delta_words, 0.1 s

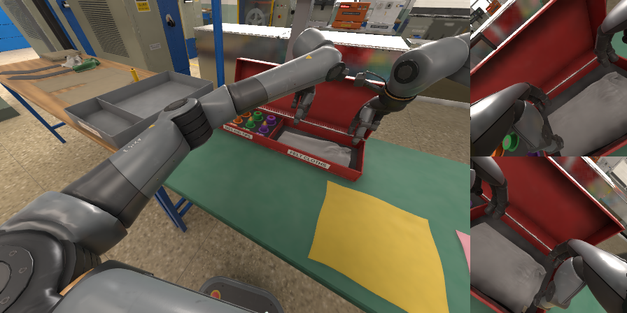R 380 308 393, -13 97 -21, 51 25 83, 63, tips 17 7 124, 27 86 125, 6 86 125, -13 40 67. L 230 306 493, -12 97 -22, -50 -25 -83, 62, tips 17 -7 124, 27 -86 124, 6 -86 125, -13 -41 67. Base. Head 14 46. Camera 418, 0 72 70, 100 0 0

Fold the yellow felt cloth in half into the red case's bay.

R right 3 near 1 tipaway 0 open 1t500500500i500500500m500499500r500500500 L right 2 up 1 near 1 tipaway 0t500500500i500500500m500500500r500500499 B500500457
